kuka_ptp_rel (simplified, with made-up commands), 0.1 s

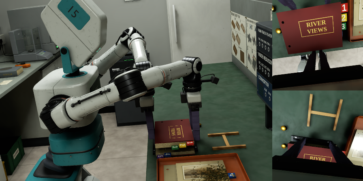R joints 114 19 -108 76 -65 87 51, 523 -102 50, -1 0 -100, 2 -100 0, 96. L joints 127 -7 -107 87 -52 74 84, 359 -104 51, 2 1 -100, 2 -100 -1, 14. Torso joints 239. Camera 443 -1336 608, -10 95 -29, 99 7 -11

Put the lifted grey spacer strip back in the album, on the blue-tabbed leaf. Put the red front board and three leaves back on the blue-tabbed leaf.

R: PTP_REL {A1 -0.35, A2 0.19, A3 -0.14, A4 0.29, A5 -0.31, A6 -0.41, A7 0.04}
L: PTP_REL {A1 -0.27, A2 -0.13, A3 -0.28, A4 0.20, A5 -0.27, A6 -0.45, A7 0.20}
L: GRIP(13.9)
